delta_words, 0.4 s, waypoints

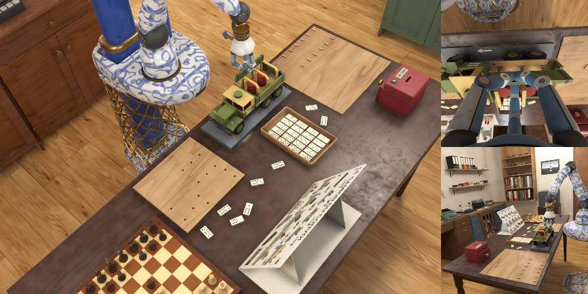R 16 1230 1292, 5 100 -4, 96 -4 27, 3, tips 0 -8 145, 6 2 145, -13 8 146. Base. Camera 1398, -5 80 60, 100 6 0

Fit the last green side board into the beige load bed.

R down 7 near 1 tipaway 0 close 3t500510494i485493490m517490491 B500500500
